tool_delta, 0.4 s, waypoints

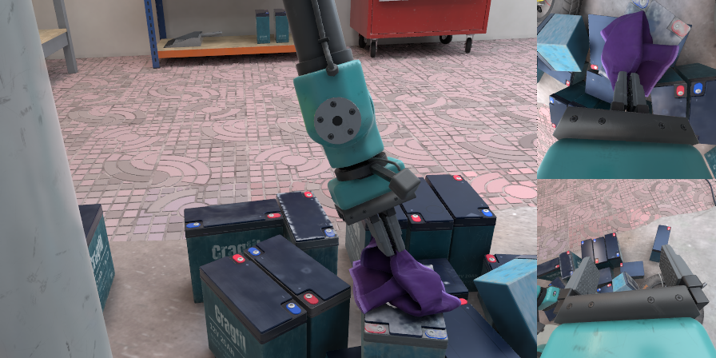R 437 96 565, 12 43 90, 99 -5 -10, 94. L 149 364 558, 34 91 -24, -94 30 -18, 5. Camera 622, -1 43 90, 100 3 0

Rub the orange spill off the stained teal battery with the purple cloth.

R500500500 L528503506497502504495
